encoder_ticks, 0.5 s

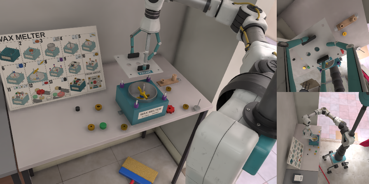R joints 99 65 -90 89 -89 95 16, 544 -367 181, 1 -1 -100, -99 -15 -1, 90, tips 0 -65 199, 18 10 196, -57 36 199. Torso joints 317. Base. Camera 0 390 753, 45 -63 -64, -74 -66 13
3174,2787,1027,3066,1039,3127,2230,90,0,-65,199,18,10,196,-57,36,199,317,0,0,2048

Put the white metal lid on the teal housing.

3165,2845,1033,3307,1057,3121,2397,75,1,-40,198,18,11,196,-34,4,197,316,0,0,2048
